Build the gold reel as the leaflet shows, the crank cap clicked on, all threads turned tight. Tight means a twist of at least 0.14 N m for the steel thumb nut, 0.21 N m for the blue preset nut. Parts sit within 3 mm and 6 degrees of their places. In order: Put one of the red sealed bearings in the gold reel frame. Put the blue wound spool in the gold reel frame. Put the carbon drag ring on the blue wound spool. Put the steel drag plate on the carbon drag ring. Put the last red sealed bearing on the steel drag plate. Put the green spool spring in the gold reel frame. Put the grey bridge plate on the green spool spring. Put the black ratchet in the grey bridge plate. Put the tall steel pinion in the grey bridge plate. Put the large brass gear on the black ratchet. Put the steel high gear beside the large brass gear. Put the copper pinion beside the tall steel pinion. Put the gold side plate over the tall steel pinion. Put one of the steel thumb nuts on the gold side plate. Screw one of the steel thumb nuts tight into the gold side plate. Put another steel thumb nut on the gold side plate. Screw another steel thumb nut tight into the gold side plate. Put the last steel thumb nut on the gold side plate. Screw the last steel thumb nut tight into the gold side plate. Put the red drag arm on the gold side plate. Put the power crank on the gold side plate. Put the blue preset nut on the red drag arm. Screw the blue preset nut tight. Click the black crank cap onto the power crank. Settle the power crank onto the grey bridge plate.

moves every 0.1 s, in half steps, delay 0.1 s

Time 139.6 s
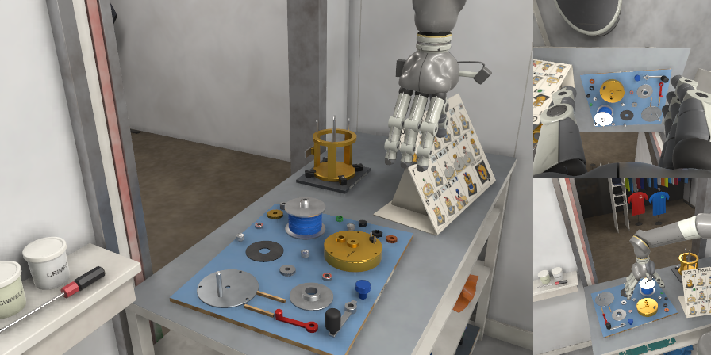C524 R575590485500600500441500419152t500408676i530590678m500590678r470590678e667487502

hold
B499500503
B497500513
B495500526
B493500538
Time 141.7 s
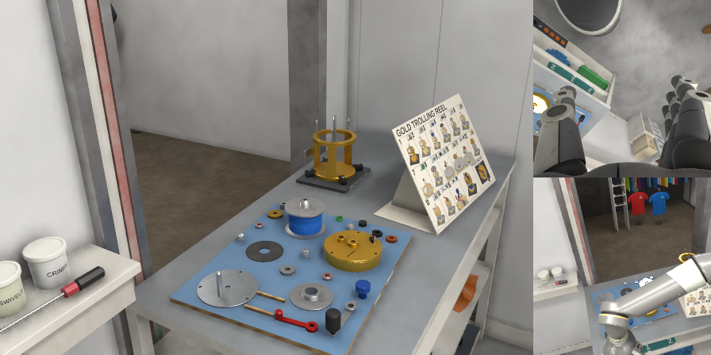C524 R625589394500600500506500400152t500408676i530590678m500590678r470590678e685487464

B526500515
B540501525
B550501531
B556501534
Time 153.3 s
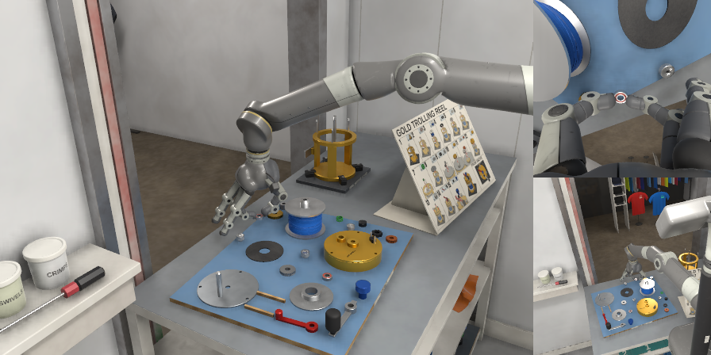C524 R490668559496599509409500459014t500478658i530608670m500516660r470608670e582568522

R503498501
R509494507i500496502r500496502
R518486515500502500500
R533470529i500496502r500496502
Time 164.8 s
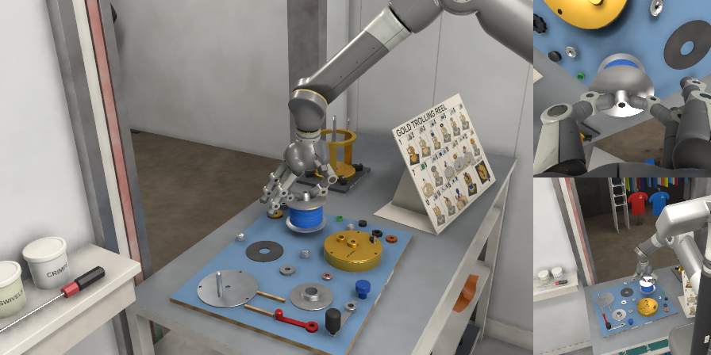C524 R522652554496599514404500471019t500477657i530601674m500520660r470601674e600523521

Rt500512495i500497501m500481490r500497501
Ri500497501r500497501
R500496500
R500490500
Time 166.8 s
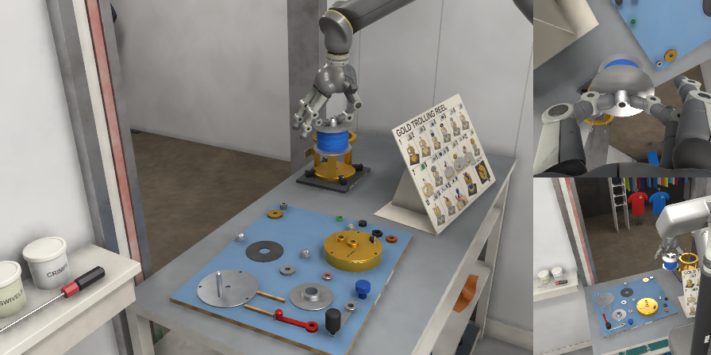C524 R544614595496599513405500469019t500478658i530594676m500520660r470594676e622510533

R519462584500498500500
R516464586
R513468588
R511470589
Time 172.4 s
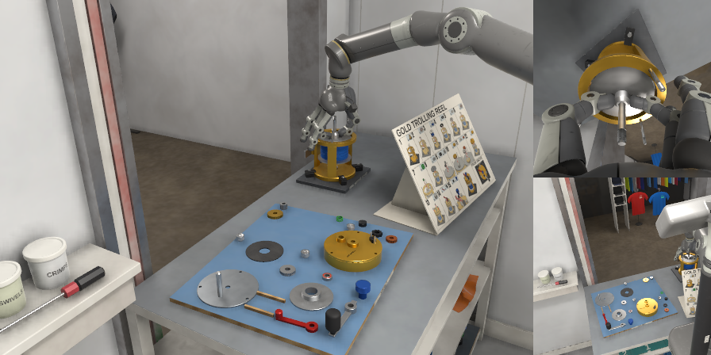C524 R552643642495599513406500467019t500477658i530594676m500520660r470594676e617551560

Rt500497499m500502499
Ri500504498m500503499r500504498
Ri500516492r500516492
R500502500i500520489r500520489
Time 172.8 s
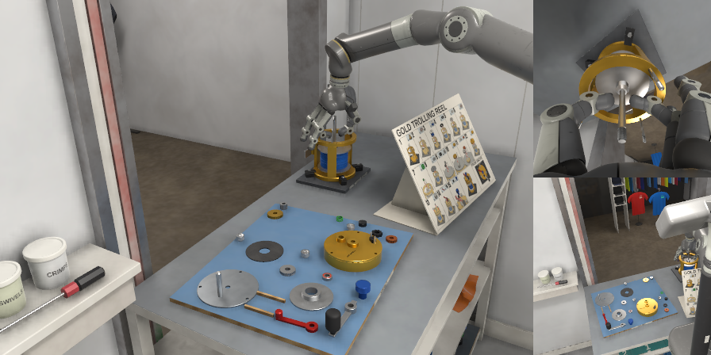C524 R552642642495599513406500467024t500475658i530595676m500522660r470595676e618551560

Ri500519488r500519488
R500496500i500515489r500515489
R500488500i500510492r500510492
R500472500i500506495r500506495
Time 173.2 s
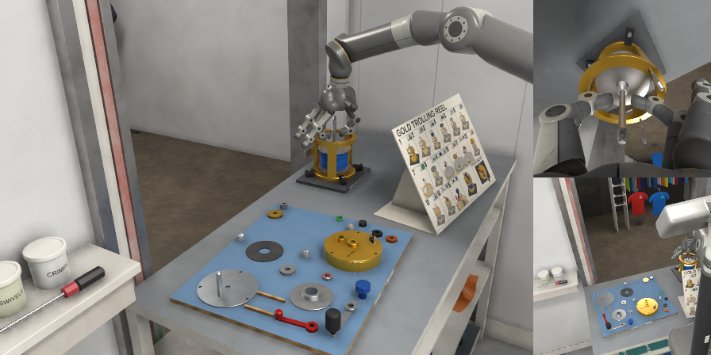C524 R552642642495599513406500467026t500474658i530618663m500524660r470618663e618551560

R501454497i500503497r500503497
R501442497i500502498r500502498
R500436500
R501446502
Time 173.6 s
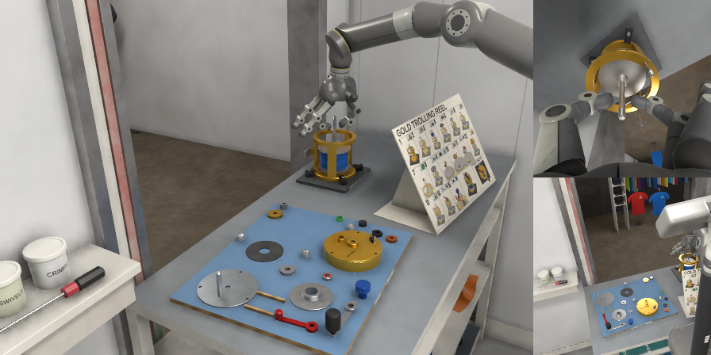C524 R552633642495599514406500467026t500474658i530624658m500524660r470624658e618546559

R500464500
R500480500
hold
hold
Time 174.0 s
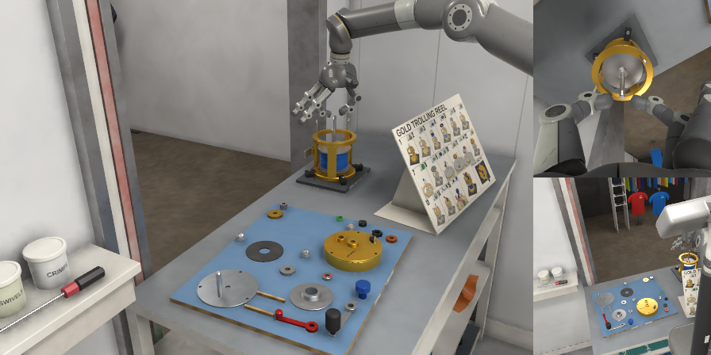C524 R552624642495599514406500467026t500474658i530624657m500524660r470624657e618544558

hold
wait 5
Rt500498503m500502503
Rt500485513m500516513
Rt500461521m500540520
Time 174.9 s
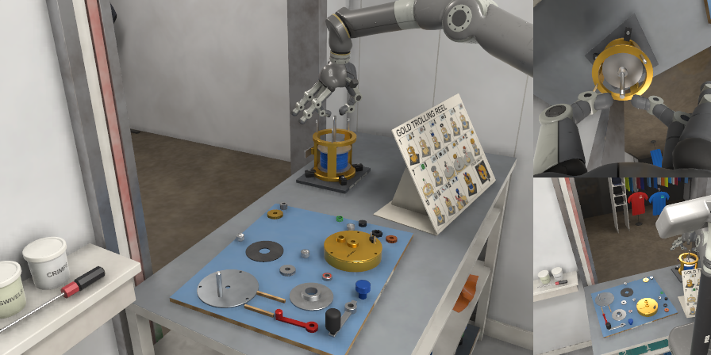C524 R552625642495599513406500467030t500473660i530624657m500526662r470624657e618544558

Rt500446516m500551515
Rt500453506m500543505
Rm500529497
Rt500484496
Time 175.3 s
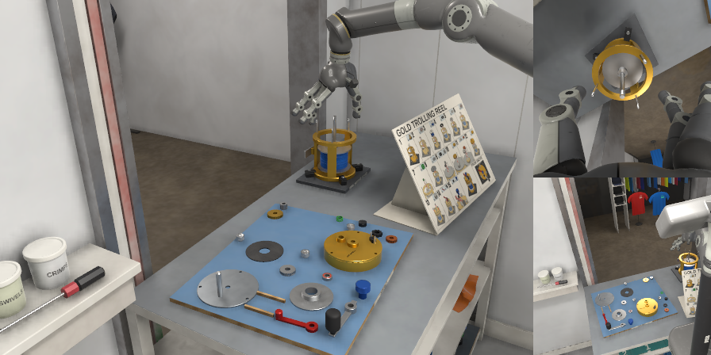C524 R552625642495599513406500467138t500419679i530624657m500581681r470624657e618544558

hold
hold
R496502489t500506499m500491500
R491504473t500511500m500488500
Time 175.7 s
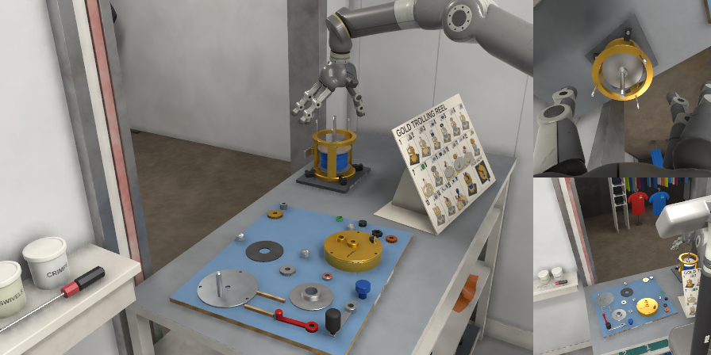C524 R552625642495599513406500467152t500409676i530624657m500590678r470624657e618544558

R483508445t500512500m500488500
R476512421t500510500m500489500
R469516400497500499500t500507500m500489500
R466518388497502499500t500506500m500489500
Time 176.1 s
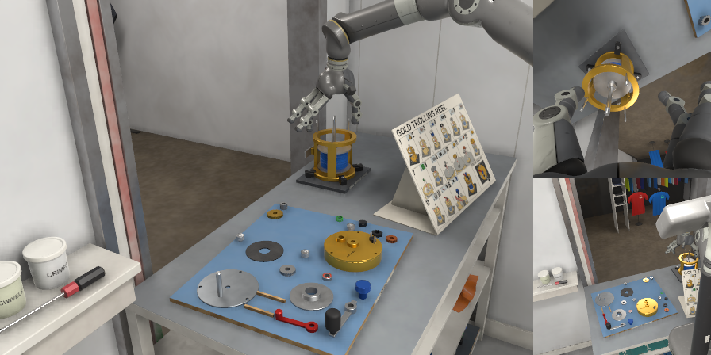C524 R548627628495599513406500467126t500423677i530624657m500573678r470624657e619534553

R464520384t500506499m500489500
R461520384t500507499m500489500
R458522386t500507499m500489500
R457524388497502499500t500508500m500488500
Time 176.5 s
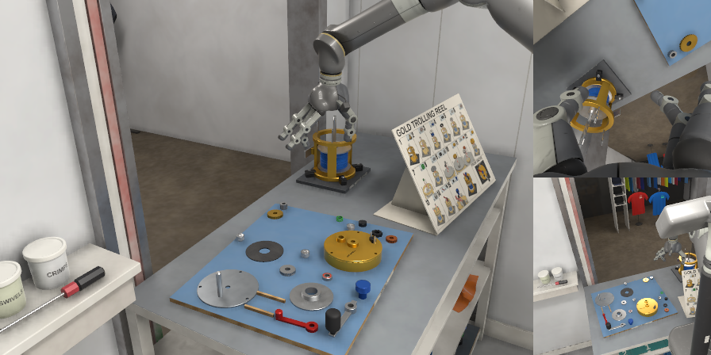C524 R540632603495599513405500468105t500431676i530624657m500559678r470624657e616523543

R454526390t500509500m500495500
R449528391t500509500m500495500
R446530393498500501500t500509500
R443532396t500509500m500498500
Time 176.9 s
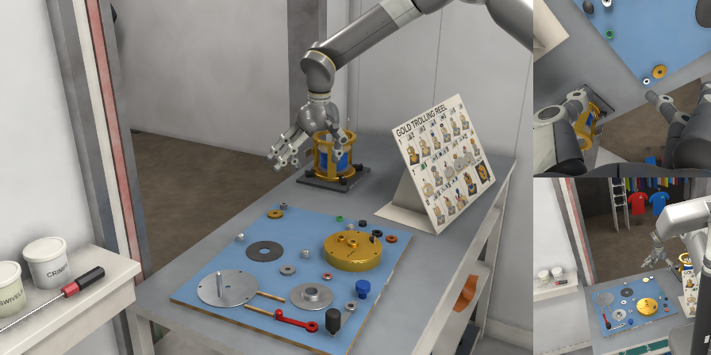C524 R529638578496599512405500469088t500440676i530624657m500551678r470624657e610520533

R439536401497502499500t500501500i500499501m500493499r500499501
R435538402t500511500i500495505m500478497r500495505
R430538405498500501500t500501500i500501500m500499500r500501500
R429540407t500503500m500508501e451544469
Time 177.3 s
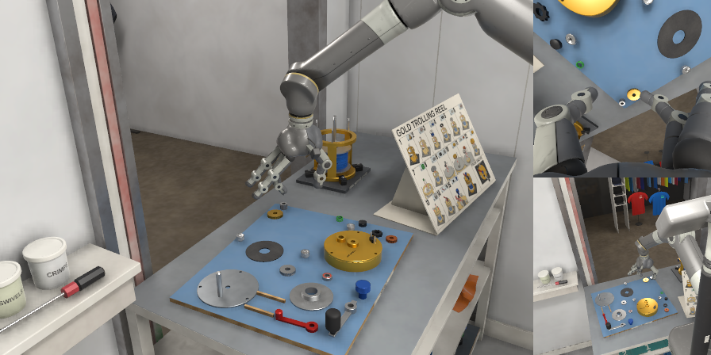C524 R516646556496599511404500470066t500448676i530623659m500537677r470622659e600524524

R428540410498502501500
R429540412
R436536419
R447532434
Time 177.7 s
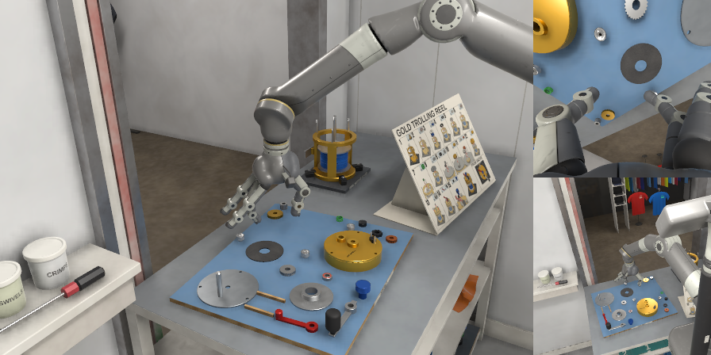C524 R501655535497599510404500471077t500448676i530623658m500549678r470623658e589535515

R467528459499500503500
R485524483
R495514496
hold
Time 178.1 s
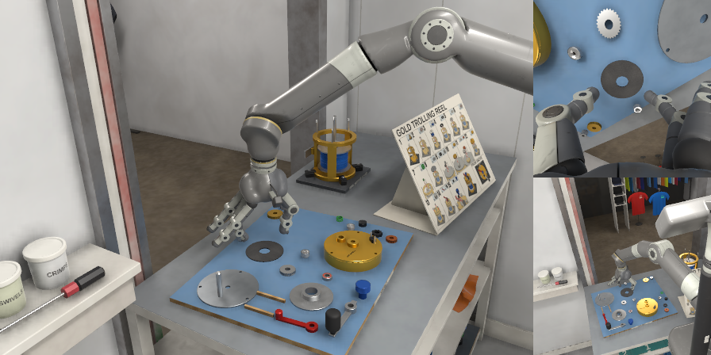C524 R494660528496599510404499472078t500448676i530623658m500549678r470623658e583544510

hold
hold
R501510502
R501524502
R501536502
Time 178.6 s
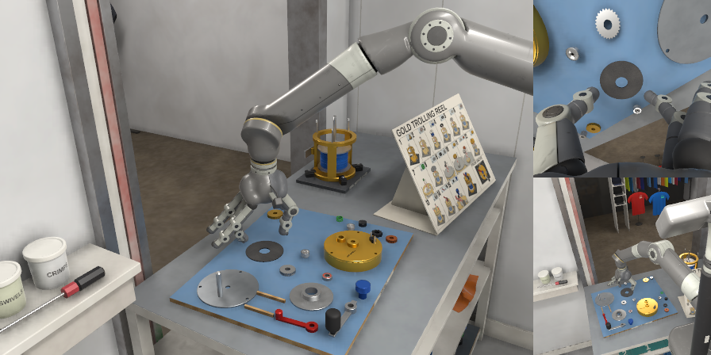C524 R494661527496599510404499471078t500448676i530623658m500549678r470623658e583545510

R500540500
R502536499
R500524500
R500510500
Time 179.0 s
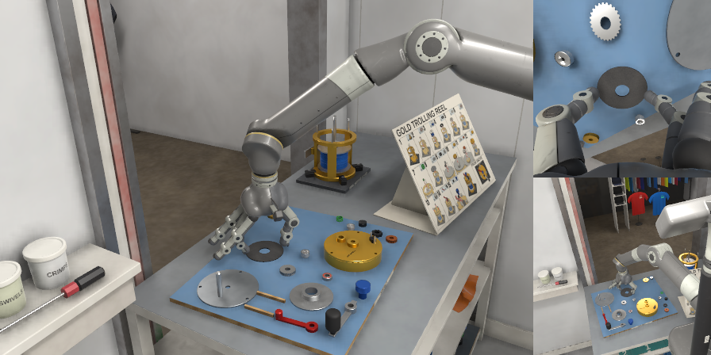C524 R494670528496599510404499472078t500448676i530623658m500549678r470623658e581550510

hold
hold
R500506500t500505500m500495500
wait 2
Rt500505500m500495500
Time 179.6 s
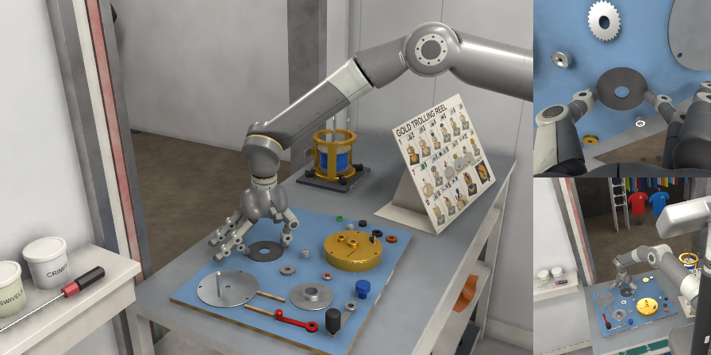C524 R494670528496599510404499472075t500449676i530623658m500547678r470623658e581551510

Rm500495500
Rt500501500m500495500
Rm500495500
Rm500495500
Rm500499500
Rt500504500i500500499m500494499r500500499
Rt500507499i500497503m500490498r500497503
Rt500509499i500493506m500487498r500493506
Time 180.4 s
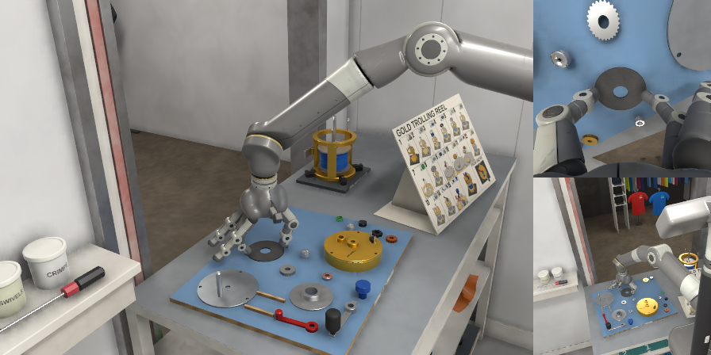C524 R494670528496599510404499472072t500449676i530623659m500544678r470623659e581551510

R502504499i500492506r500492506
R502496499i500491507r500491507
R502486499i500493505r500493505
R500474500i500494504r500494504
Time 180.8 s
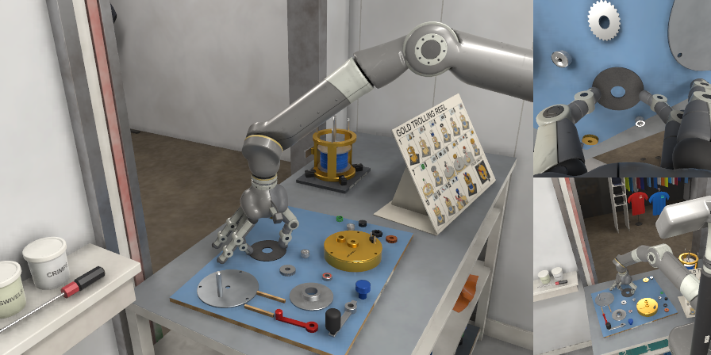C524 R494670528496599510404499472065t500451675i530613666m500540678r470613666e581550510

R500470500
R500474500i500496502r500496502
R500482500i500496502r500496502
Ri500496502r500495502
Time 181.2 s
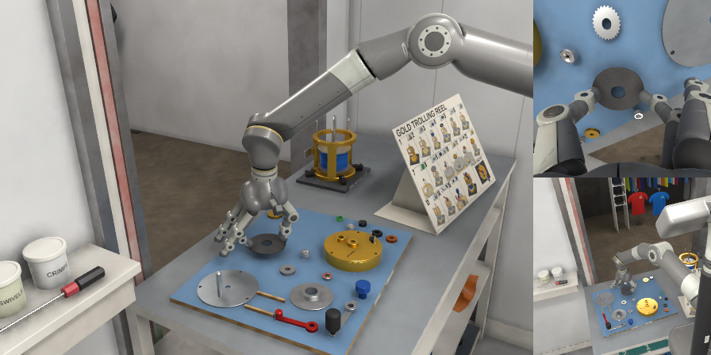C524 R494665527496599510404498471065t500451675i530607671m500540678r470607671e582546510

Ri500495503r500495503
Ri500495503r500494503
hold
R503496505
